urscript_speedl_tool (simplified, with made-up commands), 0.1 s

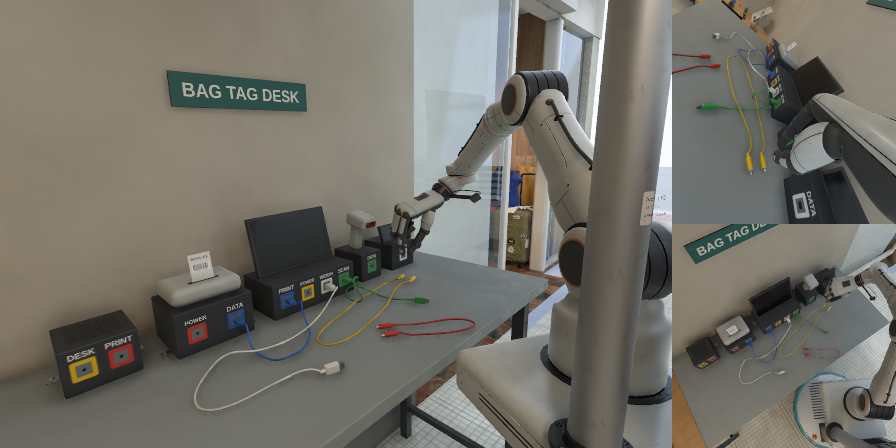R 206 317 1089, -24 97 6, -93 -21 -31, 0, tips 21 53 177, 23 80 179, 9 62 105, -14 57 94, -30 56 84. Base. Camera 1268, -1 20 98, 100 5 0

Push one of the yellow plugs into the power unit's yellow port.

speedl(in_tool([-0.036, -0.062, -0.028, -0.11, 0.70, 1.20]), a=5)
rq_move(255)
set_thumb([0.000, 0.000, 0.000])
set_index([0.000, 0.000, 0.000])
set_middle([0.000, 0.000, 0.000])
set_ring([0.000, 0.000, 0.000])
set_little([0.000, 0.000, 0.000])
set_base([0.000, 0.000, 0.00])
